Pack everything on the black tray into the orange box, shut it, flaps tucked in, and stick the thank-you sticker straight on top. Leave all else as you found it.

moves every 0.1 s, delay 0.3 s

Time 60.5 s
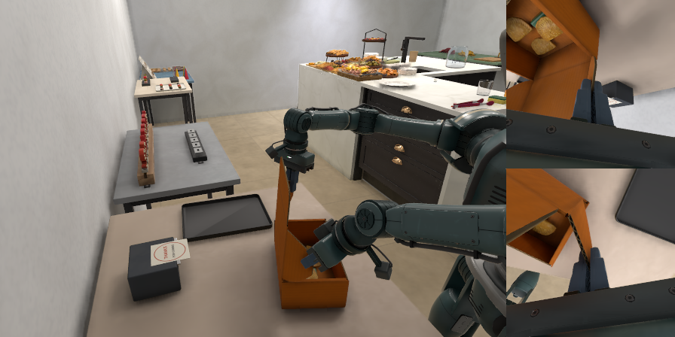C526 R525621459493600501433495574003e588580502 L525620381451579538434495425002e590544304

R507503491498518504500 L506503510502482503500e485513509
R506503490497518504500 L505503510502482503500e483514512
R506504490497518504500 L505504510503482503500
R506504490497518505500 L504504510503482503500
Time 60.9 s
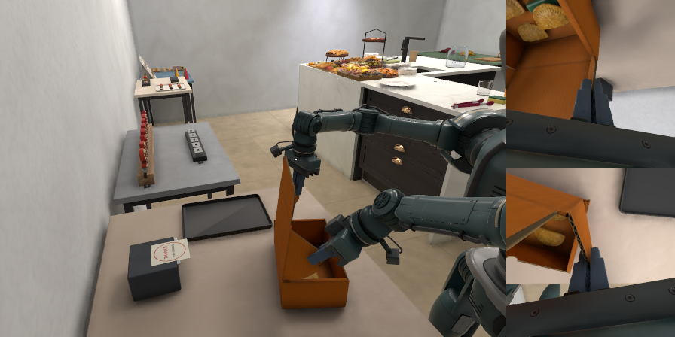C526 R529622455489599501455494589003e589581504 L528621384439575525457495410002e585547307

R506504490497518505500 L504504510503482504500
R505504489496518505500 L504504510504482504500
R504505490496517506500 L504504510504484504500e486504529
R505507492496513508500 L505506508503487507500e488503528
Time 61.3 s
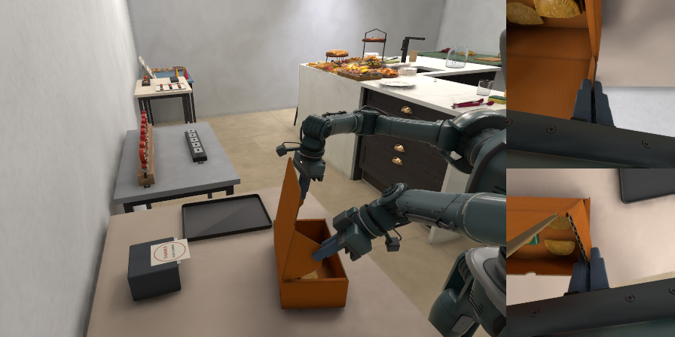C526 R531623451483598500481496598003e590582505 L530622388429570510483497402002e578550316

R506509494497509511500 L506509506503490510500
R507513497498505515500 L508512503502495513500
R508515499499502518500 L509515502501498516500
R508517500499500519500 L509516501500500517500
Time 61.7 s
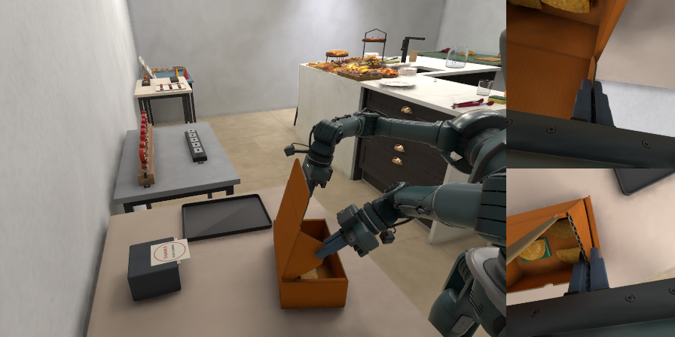C526 R533625448471596500501500600003e592585508 L532624391421561498503501400002e573552327

R507517501499500519500 L508517501500500517500e488522529
R506517500499500519500 L507517501500500517500e490520535
R505517500499499518500 L506516501500500516500e492523534
R504513500499499514500 L505513500500500512500e494520523
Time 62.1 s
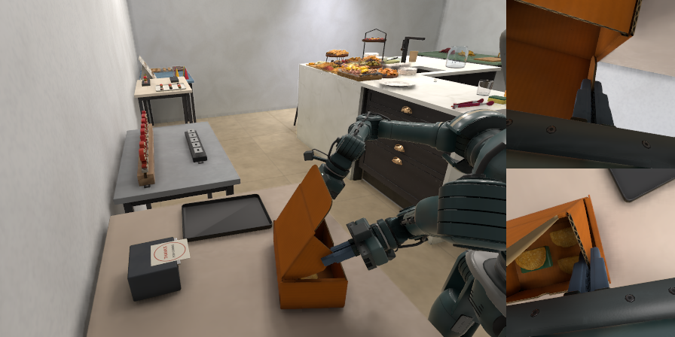C526 R537632447447585500503501600003e598591514 L536630391408538497504502400003e568561338

R502509500499499509500 L503509500500500507500
L501505500500500503500
R500502499500500502500
hold
